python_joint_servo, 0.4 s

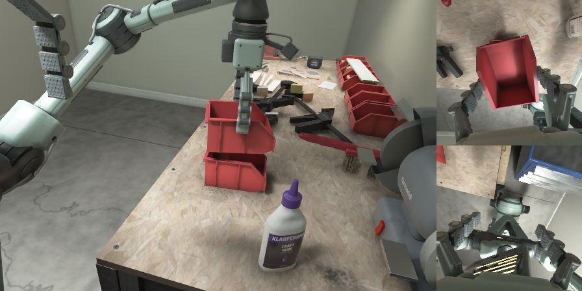R joints 160 9 -105 76 -22 107 -113, 331 39 1192, 0 0 -100, 0 -100 0, 116. L joints -21 127 41 81 123 -107 -149, 484 412 1061, 0 -1 -100, 26 -97 1, 102. Torso joints 236. Camera 565 -151 1317, -18 85 -50, 97 25 6
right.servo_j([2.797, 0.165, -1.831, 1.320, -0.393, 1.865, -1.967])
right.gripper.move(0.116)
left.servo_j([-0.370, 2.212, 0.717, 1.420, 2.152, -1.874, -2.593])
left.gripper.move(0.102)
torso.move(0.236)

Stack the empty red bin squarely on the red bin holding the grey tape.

left.servo_j([-0.396, 2.172, 0.728, 1.455, 2.112, -1.845, -2.753])
left.gripper.move(0.096)
